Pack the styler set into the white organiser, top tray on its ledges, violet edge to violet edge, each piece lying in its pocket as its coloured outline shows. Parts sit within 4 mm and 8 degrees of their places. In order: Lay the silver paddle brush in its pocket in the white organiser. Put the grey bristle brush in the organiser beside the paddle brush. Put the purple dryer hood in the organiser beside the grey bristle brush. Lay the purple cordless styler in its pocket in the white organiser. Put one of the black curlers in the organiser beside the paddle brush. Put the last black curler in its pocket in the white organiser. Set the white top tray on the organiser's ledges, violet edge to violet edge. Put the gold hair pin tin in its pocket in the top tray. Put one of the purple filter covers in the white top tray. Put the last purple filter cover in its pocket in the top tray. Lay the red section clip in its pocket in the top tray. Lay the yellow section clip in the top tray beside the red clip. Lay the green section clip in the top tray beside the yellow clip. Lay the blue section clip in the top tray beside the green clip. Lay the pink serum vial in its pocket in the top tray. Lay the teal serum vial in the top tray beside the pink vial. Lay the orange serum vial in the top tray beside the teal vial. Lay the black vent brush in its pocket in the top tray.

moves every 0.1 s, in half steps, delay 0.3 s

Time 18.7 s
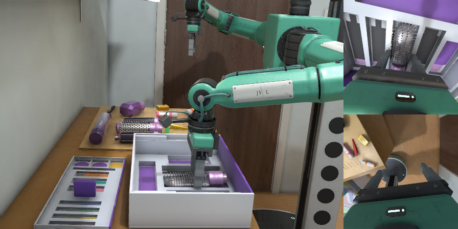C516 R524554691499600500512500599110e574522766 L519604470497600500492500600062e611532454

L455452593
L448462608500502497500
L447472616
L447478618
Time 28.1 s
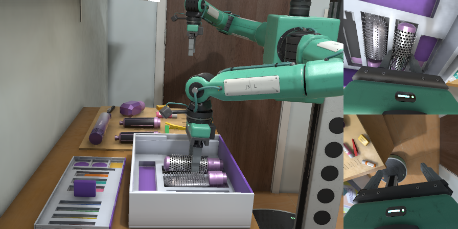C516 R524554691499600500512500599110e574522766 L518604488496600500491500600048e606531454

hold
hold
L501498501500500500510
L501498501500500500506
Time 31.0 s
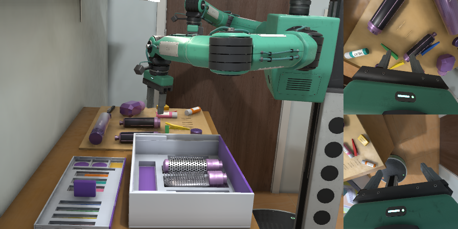C516 R524555692499600500512500599110e574522766 L488588570494600508437490577054e534527484

L457504617503476506500
L457504614503476506500
L460502608503478506500e458502607
L462502600503480506500
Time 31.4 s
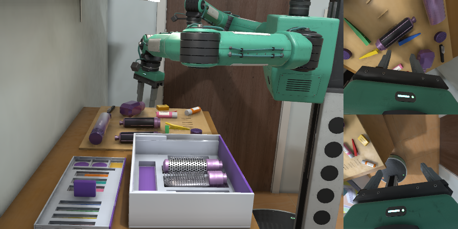C516 R524554692499600500512500599110e574522766 L478589596490599508424487564054e518527505

L472502576501484504500
L481502548503488503500
L491498521
hold
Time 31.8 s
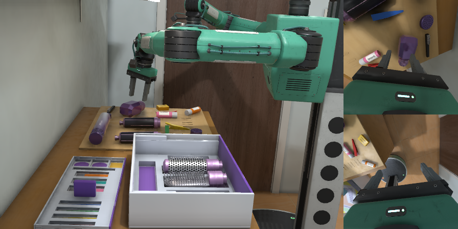C516 R524554692499600500512500599110e574522766 L469590620486599508415484550054e508527528

hold
hold
hold
hold
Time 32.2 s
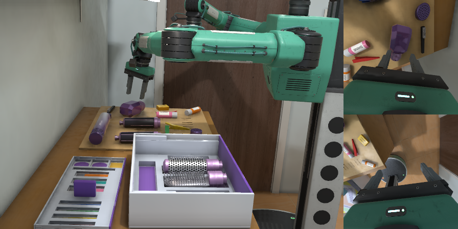C516 R524554692499600500512500599110e574522766 L467590627485598508412483545054e507528536

L501500496
L501500493
hold
hold
hold
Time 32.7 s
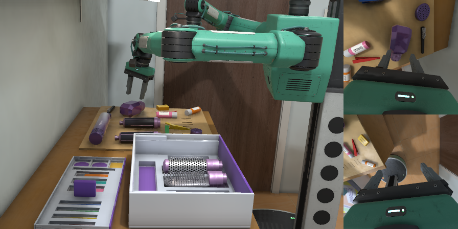C516 R524554692499600500512500599110e574522766 L467591627484598508413482545054e507528535

L514506514500504500506
L525518529500506500500
L522538526500504500500
L514554514500504500500e497524517
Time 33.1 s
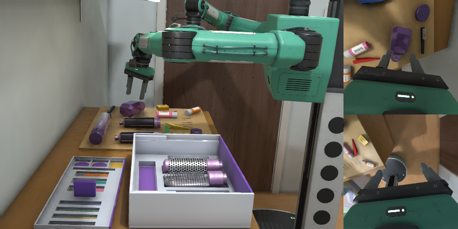C516 R524554692499600500512500599110e574522766 L467591627484598508413482545054e507529535

L506552503
L501536499500500500500
L503518497
hold
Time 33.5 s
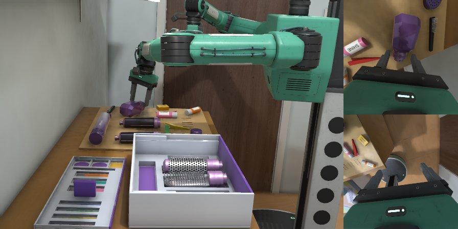C516 R524554692499600500512500599110e574522766 L471600632485598508414483549060e506532539

hold
hold
hold
L501498499500500500476
hold
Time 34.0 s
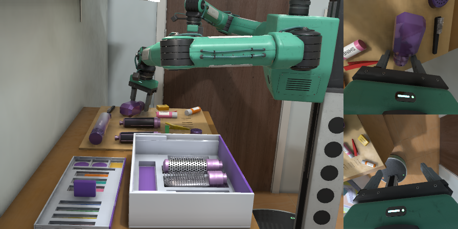C516 R524554692499600500512500599110e574522766 L471604632485599508414483548060e506535539

hold
hold
hold
hold
L503486497500500500490
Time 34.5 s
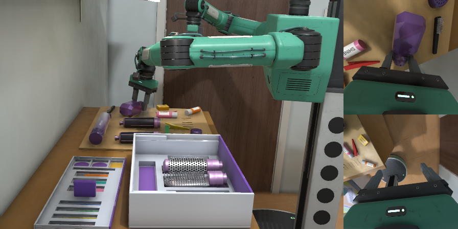C516 R524554692499600500512500599110e574522766 L471604632485599508414483548042e506535539

L503464494
L511450472501504501500
L528448436500514500500
L542456404500522500500e525474402
L549466389501524499500e536476388
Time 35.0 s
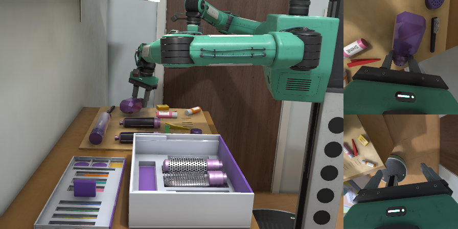C516 R524554692499600500512500599110e574522766 L471599631485599508414483549041e506533539

L552476383500524497500
L552480383499526499500
L552482383499526499500
L552484383499526499500
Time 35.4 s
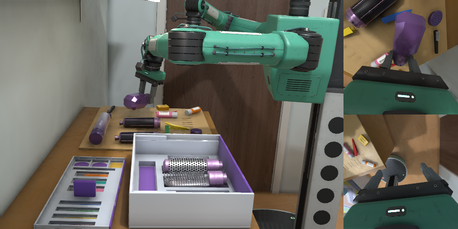C516 R524554692499600500512500599110e574522766 L480591610486598511423482562041e512528518

L553484382499526499500e583492394
L553486382499526499500
L553486384499524499500
L553486382499524499500
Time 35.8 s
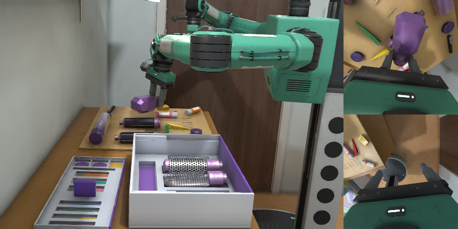C516 R524554692499600500512500599110e574522766 L491587585488598514437482575041e526527493

L553484382499526499500
L552484383500526500500
L552486383500526500500
L553486382499526499500
